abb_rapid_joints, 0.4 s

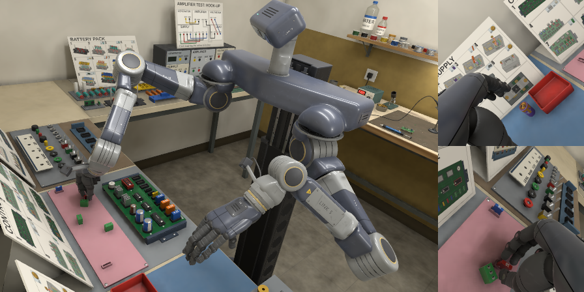R joints 26 101 -126 79 -96 84 -39, 524 -270 32, 0 2 -100, 4 -100 -2, 12, tips 15 33 125, 24 60 125, 6 60 125, -10 41 66, -21 40 59. L joints 73 62 -64 128 56 -84 27, 441 235 191, 19 -4 -98, -96 20 -20, 96, tips 15 12 123, 21 -106 124, 4 -106 125, -13 -107 122, -28 -104 102. Torso joints 561. Base. Camera 832 599 741, -62 -62 -48, -75 64 14
T_ROB_R: MoveAbsJ [25.6,100.8,-125.9,79.4,-95.9,84.3,-39.3], vmax, fine, tool0;
T_ROB_R: g_MoveTo 11.8;
T_ROB_R: Set_thumb [15.1,33.2,124.6];
T_ROB_R: Set_index [23.5,60.0,125.4];
T_ROB_R: Set_middle [5.8,60.0,125.2];
T_ROB_R: Set_ring [-10.1,40.5,66.0];
T_ROB_R: Set_little [-21.3,39.5,59.1];
T_ROB_L: MoveAbsJ [73.4,62.3,-64.3,128.4,56.1,-83.6,27.0], vmax, fine, tool0;
T_ROB_L: g_MoveTo 96.0;
T_ROB_L: Set_thumb [15.1,12.0,123.1];
T_ROB_L: Set_index [21.1,-105.7,124.2];
T_ROB_L: Set_middle [4.0,-106.2,125.3];
T_ROB_L: Set_ring [-12.5,-106.9,121.5];
T_ROB_L: Set_little [-28.1,-104.4,102.2];
Set_torso [560.6];
Set_base [0.0,0.0,0.0];

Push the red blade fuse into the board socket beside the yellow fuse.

T_ROB_R: MoveAbsJ [25.5,100.6,-126.0,79.4,-96.0,84.2,-39.2], vmax, fine, tool0;
T_ROB_R: g_MoveTo 1.9;
T_ROB_R: Set_thumb [15.1,39.2,124.6];
T_ROB_R: Set_index [23.6,55.0,125.4];
T_ROB_R: Set_middle [6.8,55.0,125.2];
T_ROB_R: Set_ring [-10.1,40.5,65.5];
T_ROB_R: Set_little [-20.9,39.6,59.1];
Set_base [0.0,-0.1,0.0];
